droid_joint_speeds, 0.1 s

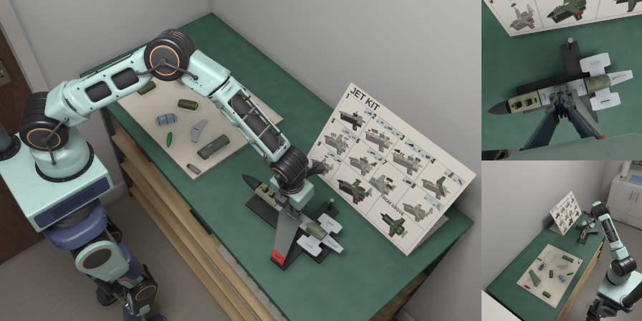R joints 31 55 -29 83 48 49 91, 466 -430 88, 22 3 -97, 13 -99 0, 0. Torso joints 454. Base. Camera -73 -856 1203, 38 47 -80, 78 -62 0

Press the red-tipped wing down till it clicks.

[0.00, 0.00, 0.00, 0.00, 0.00, 0.00, 0.00, 1.00, 0.000, 0.000, 0.000, 0.00]
